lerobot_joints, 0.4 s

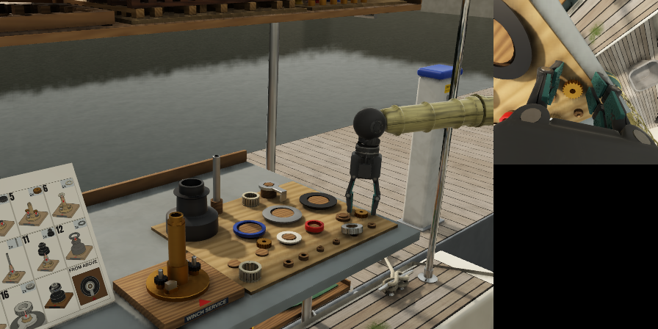R joints 123 77 59 122 -80 -85 -60, 573 -404 31, -2 8 -100, -97 -22 0, 52. Torso joints 551. Camera 210 1055 684, 42 -84 -34, -89 -45 1
{"j1.pos": 122.6, "j2.pos": 77.5, "j3.pos": 59.2, "j4.pos": 122.5, "j5.pos": -79.8, "j6.pos": -85.0, "j7.pos": -60.1, "grip.pos": 46, "t1.pos": 550.8}

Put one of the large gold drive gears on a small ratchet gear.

{"j1.pos": 122.6, "j2.pos": 77.6, "j3.pos": 59.1, "j4.pos": 122.6, "j5.pos": -79.8, "j6.pos": -84.9, "j7.pos": -60.1, "grip.pos": 29, "t1.pos": 550.8}
